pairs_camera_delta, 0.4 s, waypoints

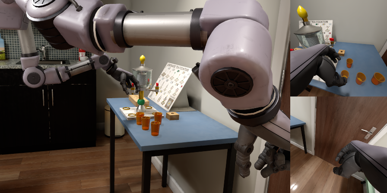R 181 118 443, -8 88 46, 94 -8 33, 19, tips 14 30 125, 22 64 125, 5 63 125, -11 40 66, -27 38 60. L -64 -29 1356, 39 91 -15, -66 17 -73, 58, tips 15 -10 124, 24 -83 125, 5 -83 125, -11 -40 66, -27 -38 59. Base. Camera 440, 3 -98 -21

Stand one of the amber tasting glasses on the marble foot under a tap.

R: position x=+0 y=+0 z=+0 | L: position x=-4 y=+88 z=+19 rotation rx=-5.2 ry=-11.8 rz=-7.9 grip=+1 thumb thumb_x=+0 thumb_y=+0 thumb_z=+0 index index_x=+0 index_y=+0 index_z=+0 middle middle_x=+0 middle_y=+0 middle_z=+0 ring ring_x=+0 ring_y=+0 ring_z=+0 little little_x=+0 little_y=+0 little_z=+0 | base forward=+0 left=+0 turn_left=+0.0
